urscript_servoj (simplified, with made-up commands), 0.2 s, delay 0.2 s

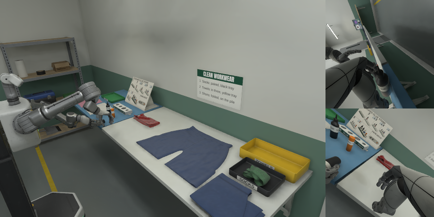R joints 105 44 -105 105 -120 58 -84, 618 -52 87, 5 0 -100, 100 4 5, 43, tips 14 21 134, 25 80 135, 6 80 135, -11 81 131. L joints 35 61 -71 119 -34 -32 19, 609 152 29, 94 7 -34, -7 100 0, 72, tips 11 -7 134, 25 -95 135, 6 -95 135, -11 -96 132. Torso joints 632. Base. Camera 46 -1630 851, 55 75 -38, 79 -61 -6
right: servoj([1.8411, 0.7641, -1.8248, 1.8413, -2.0978, 1.0189, -1.4692])
right: rq_move(149)
right: set_thumb([0.014, 0.021, 0.134])
right: set_index([0.025, 0.080, 0.135])
right: set_middle([0.006, 0.080, 0.135])
right: set_ring([-0.011, 0.081, 0.131])
left: servoj([0.6096, 1.0592, -1.2362, 2.0744, -0.5962, -0.5544, 0.3248])
left: rq_move(79)
left: set_thumb([0.011, -0.007, 0.134])
left: set_index([0.025, -0.095, 0.135])
left: set_middle([0.006, -0.095, 0.135])
left: set_ring([-0.011, -0.096, 0.132])
set_torso([0.632])
set_base([0.000, 0.000, 0.0000])

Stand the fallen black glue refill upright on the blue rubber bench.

right: rq_move(148)
right: set_index([0.025, 0.081, 0.135])
right: set_middle([0.006, 0.081, 0.135])
left: servoj([0.5924, 1.0502, -1.2253, 2.0597, -0.6098, -0.5405, 0.3340])
left: rq_move(84)
left: set_thumb([0.011, -0.009, 0.134])
left: set_index([0.025, -0.093, 0.135])
left: set_middle([0.006, -0.093, 0.135])
left: set_ring([-0.011, -0.095, 0.132])
set_base([0.000, 0.000, 0.0002])
